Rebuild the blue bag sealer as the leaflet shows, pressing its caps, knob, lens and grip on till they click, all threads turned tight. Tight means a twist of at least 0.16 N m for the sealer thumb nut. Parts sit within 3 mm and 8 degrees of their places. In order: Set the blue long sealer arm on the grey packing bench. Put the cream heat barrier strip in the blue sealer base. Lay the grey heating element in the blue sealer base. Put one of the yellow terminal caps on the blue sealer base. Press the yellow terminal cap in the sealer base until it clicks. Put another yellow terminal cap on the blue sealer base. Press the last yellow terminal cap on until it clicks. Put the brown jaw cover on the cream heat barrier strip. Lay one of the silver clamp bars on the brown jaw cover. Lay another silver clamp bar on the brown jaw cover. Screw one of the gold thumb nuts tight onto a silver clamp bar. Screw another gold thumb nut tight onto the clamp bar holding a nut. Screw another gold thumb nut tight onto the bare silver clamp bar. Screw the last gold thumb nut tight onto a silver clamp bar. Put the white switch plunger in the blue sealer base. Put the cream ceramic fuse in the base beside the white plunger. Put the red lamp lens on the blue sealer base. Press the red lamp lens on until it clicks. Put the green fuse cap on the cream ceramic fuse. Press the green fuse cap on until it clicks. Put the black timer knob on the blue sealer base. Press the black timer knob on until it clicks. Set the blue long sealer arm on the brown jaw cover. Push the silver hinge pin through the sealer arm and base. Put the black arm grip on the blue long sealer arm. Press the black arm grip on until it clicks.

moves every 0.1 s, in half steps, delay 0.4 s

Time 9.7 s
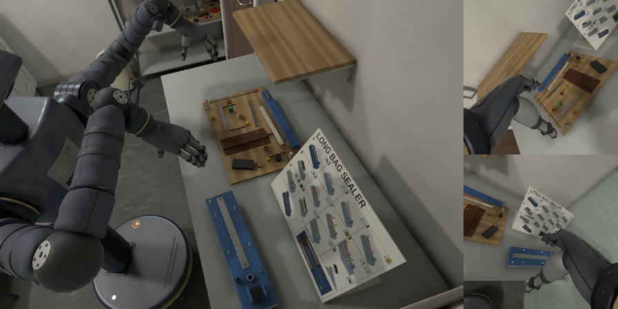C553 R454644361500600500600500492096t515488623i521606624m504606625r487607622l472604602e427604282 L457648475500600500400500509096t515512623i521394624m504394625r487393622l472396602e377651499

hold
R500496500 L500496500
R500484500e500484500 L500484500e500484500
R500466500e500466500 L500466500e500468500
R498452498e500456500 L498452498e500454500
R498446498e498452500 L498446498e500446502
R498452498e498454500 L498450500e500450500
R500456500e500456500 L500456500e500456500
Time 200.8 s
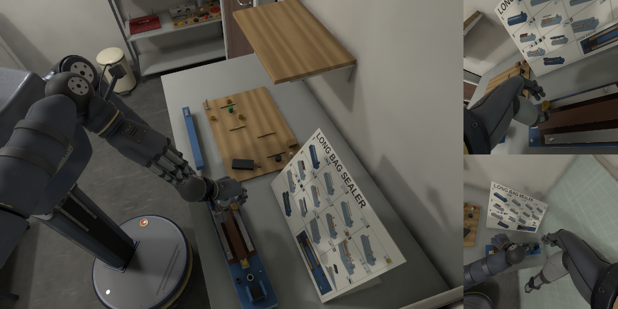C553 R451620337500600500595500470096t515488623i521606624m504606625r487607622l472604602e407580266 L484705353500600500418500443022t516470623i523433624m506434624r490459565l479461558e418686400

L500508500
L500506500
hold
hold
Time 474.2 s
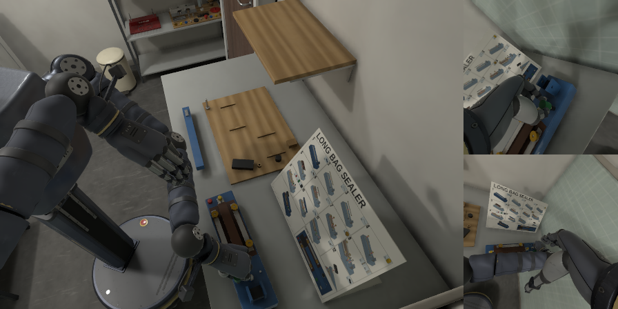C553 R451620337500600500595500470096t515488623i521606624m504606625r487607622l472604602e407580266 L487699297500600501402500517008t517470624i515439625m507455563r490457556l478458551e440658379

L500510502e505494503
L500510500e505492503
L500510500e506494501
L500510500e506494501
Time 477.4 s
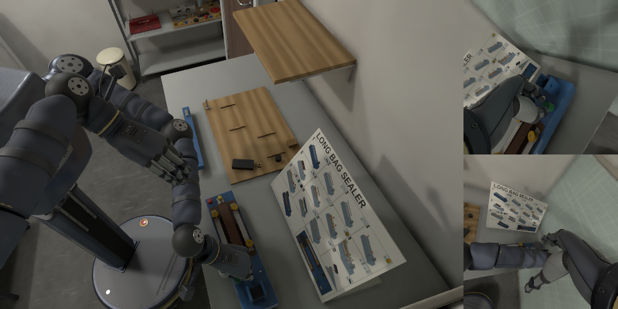C553 R451620337500600500595500470096t515488623i521606624m504606625r487607622l472604602e407580266 L487700297500600500402500517003t515467624i516441625m506456574r490460566l479461559e447648382

L498518502i499495501
L500524502t500502501
L500528502t500503502i499494502
L500534502t500504502
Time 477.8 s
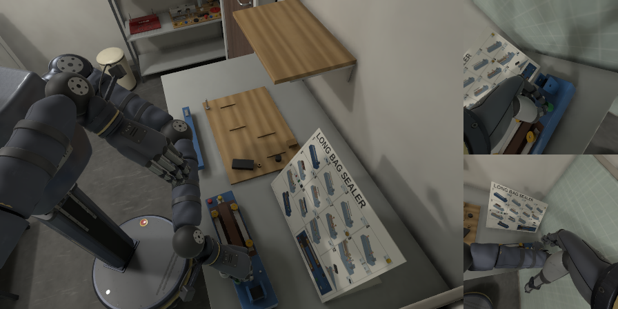C553 R450620337500600500595500470096t515488623i521606624m504606625r487607622l472604602e407580266 L487701297501600499402501517000t515464623i516445624m506456574r490460565l479461559e447648382

L502540502i499494502
L502546502t501506502
L503548503t501507502i499493501
L503552503t501508502
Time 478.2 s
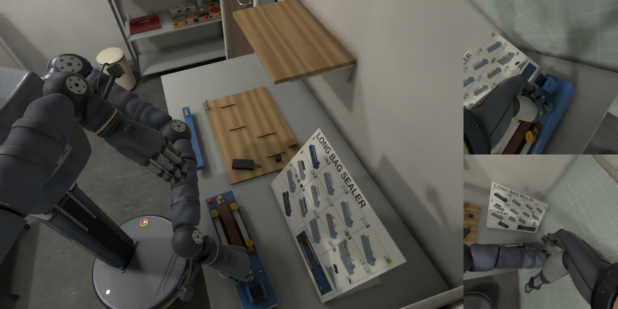C553 R450620338500600500595500470096t515488623i521606624m504606625r487607622l472604602e407580266 L486702297501600499402502518000t514462624i516443625m506456575r490460566l479461560e446649381

Lt501509502
L503554503t502510503i499493502
Lt501506502i499495501
Lt502497500i501504499m500500498r500500498l500499498
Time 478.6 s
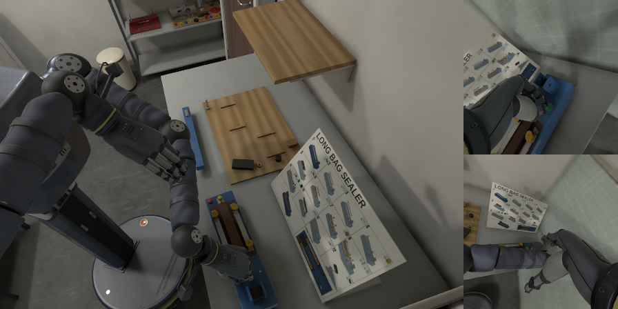C553 R449620338501600500595499470096t515488623i521606624m504606625r487607622l472604602e407580266 L486702297502600498402502518000t514461623i516443625m506456575r490460566l479461560e446649381

Lt502489497i502511496m500500497r500500497l501500497
Lt503483494i503518493m500500497r500500497l501500497
Lt503483493m500500497r500500497l501499497
L505548503l500500498
L503520503t503490496i502512495r500500499l501500500e507490504
L503492503t502502500i500500499m500500502r500500502l500500502e515474505
L504486501t501511502i499492501r500499503l500500502e510482502
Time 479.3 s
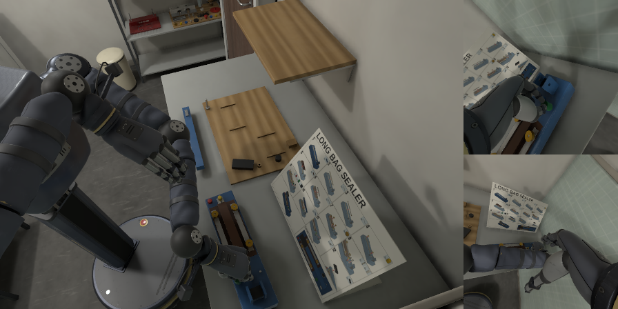C553 R449620338501600500595499470096t515488623i521606624m504606625r487607622l472604602e407580266 L486702297502600498402502518000t514461623i516442624m506456572r490460563l479461557e446649381

Lt500512502i498489502m500500502r500499503e504490501
L495492503i499491502m500500502r500500502l500500502
Lt500504500
Lt500503500i500497500m500501501
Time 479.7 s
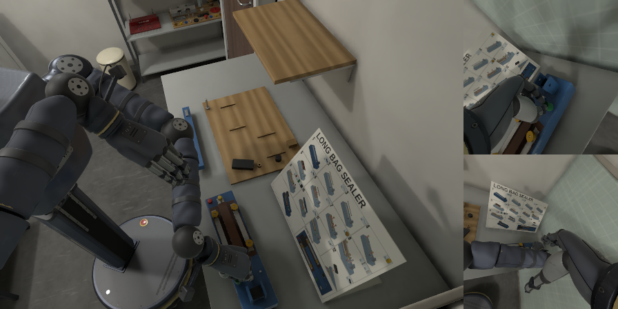C553 R451621337500600500595500470096t515488623i521606624m504606625r487607622l472604602e407580266 L487701297500600500402500517000t515461622i516445623m506456572r490460563l479461557e448647382

L502496500t500506500i500493500r500500501
L503488507t500506500
L504480521
L506482538500498502500
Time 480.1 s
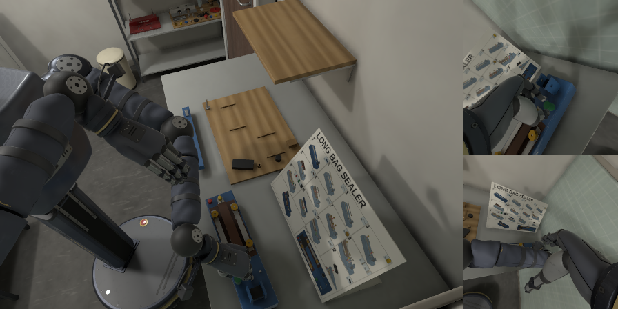C553 R450620337500600500595500470096t515488623i521606624m504606625r487607622l472604602e407580266 L486699297500600500402500517014t515473624i515433626m506456574r490460565l479461559e448645382

L511488562
L517496583
L520502596e519502594
L519506602e514498599
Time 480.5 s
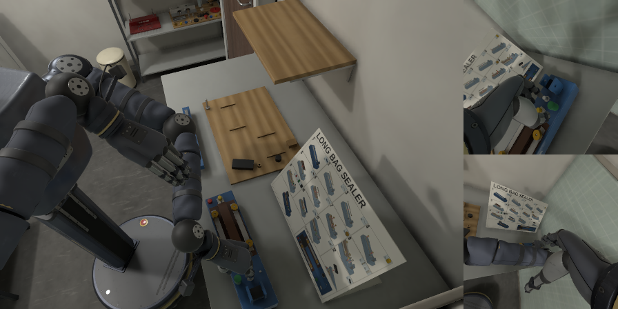C553 R451620337500600500595500470096t515488623i521606624m504606625r487607622l472604602e407580266 L487697300500600500401500517022t515479624i515427626m506457574r490460566l479461559e449645384

L519508604
L519510604
L520510605
L522510605e490492594
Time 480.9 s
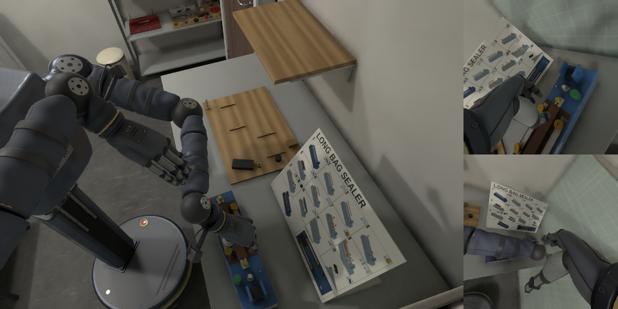C553 R451620337500600500595500470096t515488623i521606624m504606625r487607622l472604602e407580266 L491696321500600499401500517022t515479624i515427626m506457574r490460566l479461559e454645406

L525510604502500500500e487488591
L527510602e482488586
L527512602e476488583
L529512602e473486578
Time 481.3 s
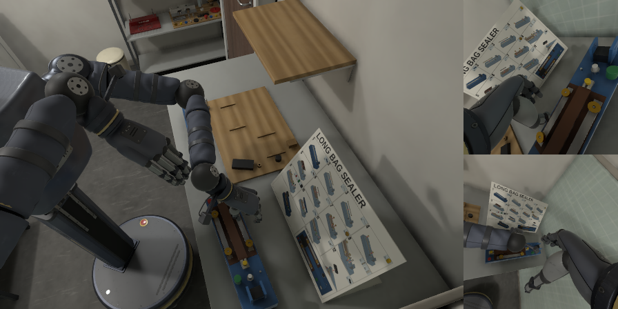C553 R451620337500600500595500470096t515488623i521606624m504606625r487607622l472604602e407580266 L495698340500600499401500517022t515479624i515427626m506457574r490460566l479461559e453646422

L532512601e470486573
L534512599e470484565
L536514598e469484561
L538516598e473486549
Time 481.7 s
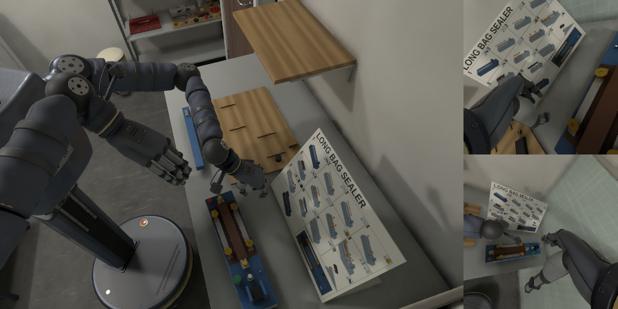C553 R451620337500600500595500470096t515488623i521606624m504606625r487607622l472604602e407580266 L502700365499600500401499517022t515479624i515427626m506457574r490460566l479461559e448642445

L543518597e475488542
L548520592e479490532
L551524587e488496518
L550530580e492498510
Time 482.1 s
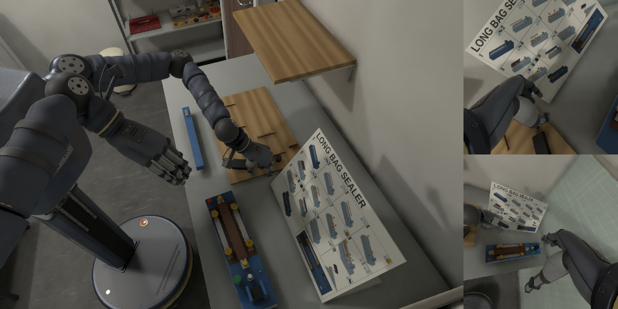C553 R451620337500600500595500470096t515488623i521606624m504606625r487607622l472604602e407580266 L509703386499600500401499517022t515479624i515427626m506457574r490460566l479461559e442639457

L547532565500500498500
L539534547
L527532526
L516526512
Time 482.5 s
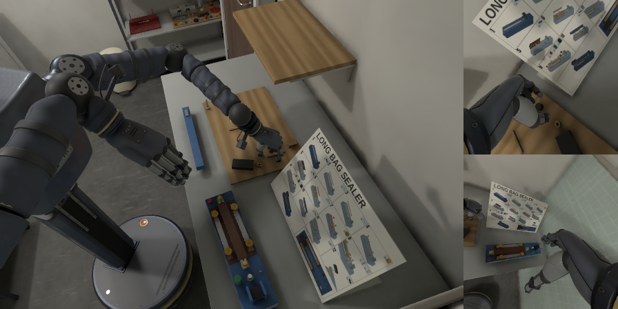C553 R451620337500600500595500470096t515488623i521606624m504606625r487607622l472604602e407580266 L520709405499600500401499517022t515479624i515427626m506457574r490460566l479461559e439638462

L507514504
hold
hold
L498500498
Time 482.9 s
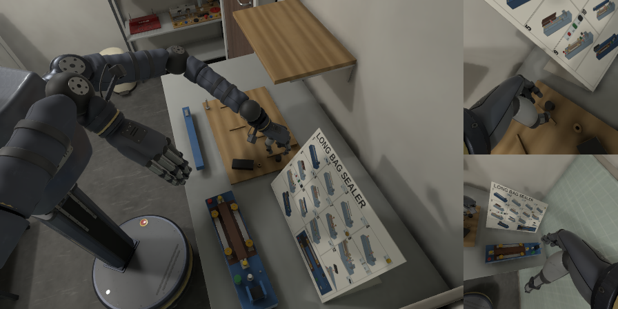C553 R451620337500600500595500470096t515488623i521606624m504606625r487607622l472604602e407580266 L526715412500600500401500517022t515479624i515427626m506457574r490460566l479461559e440640459

hold
hold
L500500500
hold
hold
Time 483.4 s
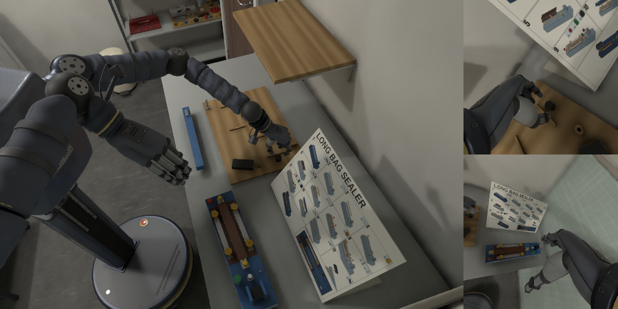C553 R451620337500600500595500470096t515488623i521606624m504606625r487607622l472604602e407580266 L527716412500600500401500517022t515479624i515427626m506457574r490460566l479461559e440640459

L500508500
L500516498
L500526498
L500530498
L500524498498502500500
L500516500
